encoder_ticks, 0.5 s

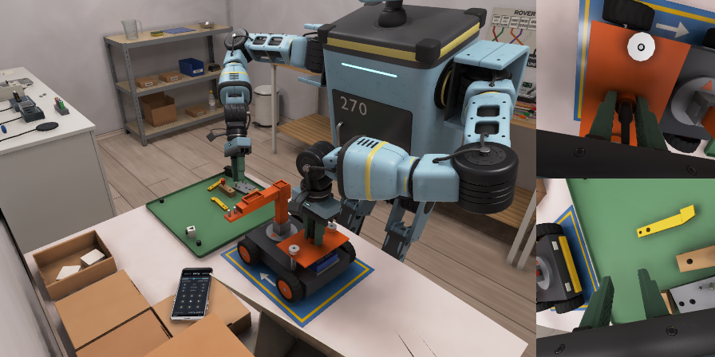R joints 111 81 -134 129 -114 26 64, 352 -284 900, 35 47 -81, -8 -85 -52, 31. L joints 94 30 -97 107 79 -82 77, 412 105 929, 0 0 -100, -2 -100 0, 23. Torso joints 495. Base. Camera 945 579 1517, -55 -66 -51, -76 65 -2
3309,2966,521,3512,749,2344,2778,31,3118,2393,947,3268,2949,1116,2924,23,495,0,0,2048

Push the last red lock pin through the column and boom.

3169,3145,624,3504,636,2328,2268,31,3109,2391,943,3260,2948,1121,2920,0,498,0,0,2048
